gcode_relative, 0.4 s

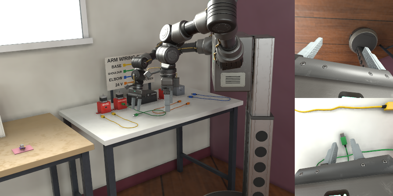R 605 -143 53, 11 18 -98, 86 -51 0, 36. L 332 467 260, 0 0 -100, 0 -100 0, 110. Base. Camera 205 1721 636, 16 -95 -26, -99 -16 -4

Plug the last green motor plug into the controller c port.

T1 G91 G1 X-1.4 Y1.4 Z-3.9 A-0.3 B0.2 C2.2 S35.9
